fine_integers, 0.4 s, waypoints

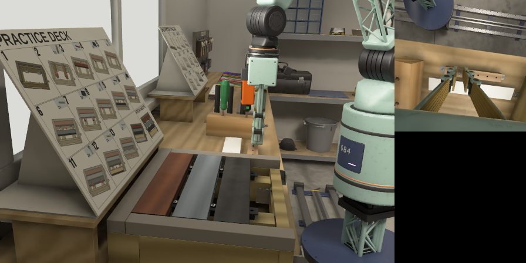R 606 96 57, 0 0 -100, 49 87 0, 17. Base. Camera 1185 1058 388, -35 -89 -28, -93 36 3
60631,9561,5719,-7984,-30371,26,1726,0,0,0

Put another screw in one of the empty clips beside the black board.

60641,9582,4570,-7994,-30387,14,1726,3,6,0
